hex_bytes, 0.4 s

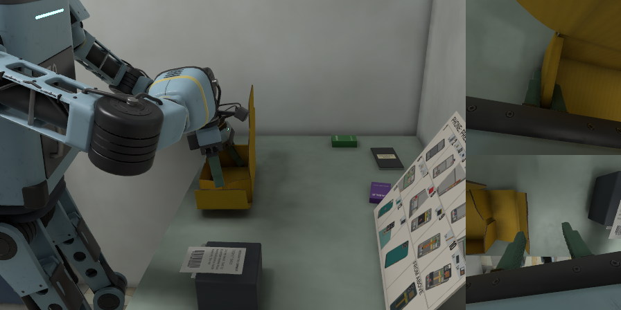R -62 430 852, 14 99 -10, 14 -11 -98, 58. L -12 554 1198, 49 87 -5, -9 -1 -100, 9. Base. Camera 577, -3 41 91, 100 6 0

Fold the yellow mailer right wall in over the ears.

7DB9618F77797E8AB778F800800800800800800EC1800800800
